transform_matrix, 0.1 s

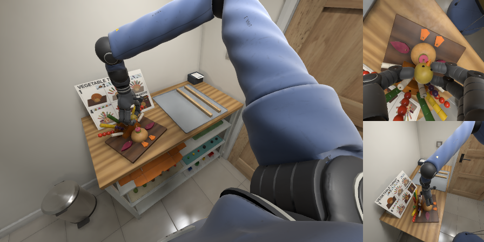R 722 -98 163, -1 0 -100, -72 70 0, 28, tips 0 -28 158, 15 23 160, -15 23 160. Base. Camera 128 -47 667, 62 -37 -69, -51 -86 0
matrix: -0.696 -0.718 -0.007 0.722 -0.718 0.696 -0.004 -0.098 0.008 0.002 -1.000 0.163; gripper: 0.028; thumb: 0.000 -0.028 0.158; index: 0.015 0.023 0.160; middle: -0.015 0.023 0.160
base: 0.000 0.000 0.000

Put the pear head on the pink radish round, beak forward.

matrix: -0.696 -0.718 -0.004 0.722 -0.718 0.696 -0.002 -0.098 0.004 0.002 -1.000 0.142; gripper: 0.014; thumb: 0.000 -0.022 0.156; index: 0.015 0.018 0.158; middle: -0.015 0.018 0.158
